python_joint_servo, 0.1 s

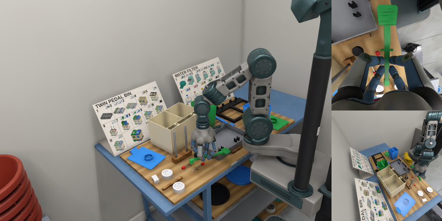R joints -37 -9 -8 142 -2 47 -70, 343 272 98, -2 1 -100, -47 88 2, 18, tips 0 -18 156, 19 0 157, 0 19 157, -19 0 157. Torso joints 575. Base. Camera -431 1003 926, 72 -50 -48, -61 -79 -10
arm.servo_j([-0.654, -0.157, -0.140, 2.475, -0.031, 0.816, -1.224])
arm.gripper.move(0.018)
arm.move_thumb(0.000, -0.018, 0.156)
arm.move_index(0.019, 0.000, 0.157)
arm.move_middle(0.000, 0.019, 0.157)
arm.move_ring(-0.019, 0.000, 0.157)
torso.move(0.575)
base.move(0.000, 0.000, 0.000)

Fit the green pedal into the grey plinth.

arm.servo_j([-0.604, -0.071, -0.170, 2.499, -0.028, 0.834, -1.066])
arm.gripper.move(0.003)
arm.move_thumb(0.000, -0.001, 0.147)
arm.move_index(-0.007, 0.000, 0.140)
arm.move_middle(0.000, -0.010, 0.139)
arm.move_ring(0.009, 0.000, 0.140)
